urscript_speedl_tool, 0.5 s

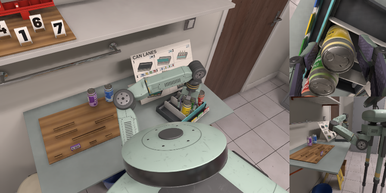R 269 844 756, 1 100 0, -93 0 38, 67. Base. Camera 948, 3 72 69, 100 -4 0

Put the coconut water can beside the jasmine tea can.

speedl(in_tool([0.001, 0.001, -0.060, 0.00, 0.00, -0.01]), a=5)
rq_move(112)
set_base([0.000, 0.000, 0.000])
